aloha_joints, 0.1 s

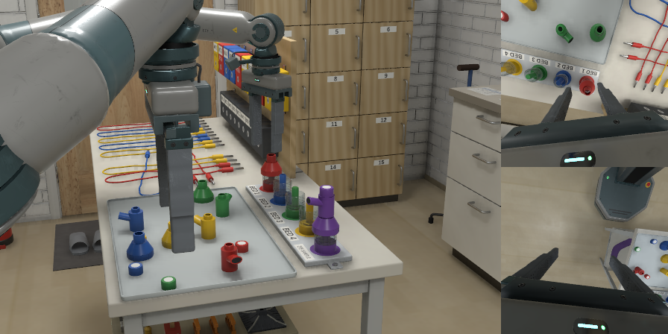R joints 107 66 -82 125 -70 105 -118, 445 -348 251, 0 0 -100, 0 100 0, 128. L joints 101 38 -104 71 -80 86 -125, 730 332 130, 0 1 -100, -40 92 0, 64. Torso joints 636. Base. Camera 379 -1045 540, 21 93 -31, 97 -23 -1
[1.763, 0.665, -1.823, 1.240, -1.393, 1.493, -2.186, 0.50, 1.860, 1.154, -1.423, 2.185, -1.230, 1.833, -2.056, 1.00, 0.636, 0.000, 0.000, 0.000]

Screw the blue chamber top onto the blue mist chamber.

[1.800, 0.700, -1.860, 1.433, -1.380, 1.458, -1.636, 0.50, 1.855, 1.156, -1.425, 2.188, -1.235, 1.829, -2.056, 1.00, 0.639, 0.000, 0.000, 0.000]
